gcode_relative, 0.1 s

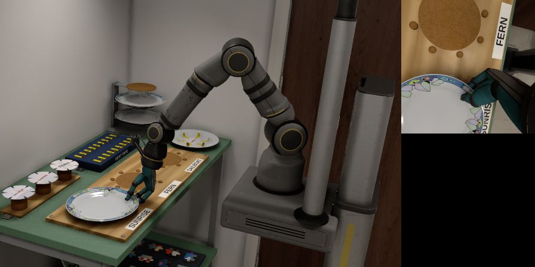R 459 165 19, 49 62 -61, -38 -47 -80, 0, tips 12 35 104, 18 45 105, 3 44 106. Base. Camera -153 1400 731, 30 -89 -34, -94 -34 8

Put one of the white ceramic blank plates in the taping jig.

G91 G1 X1.0 Y-0.9 Z0.0
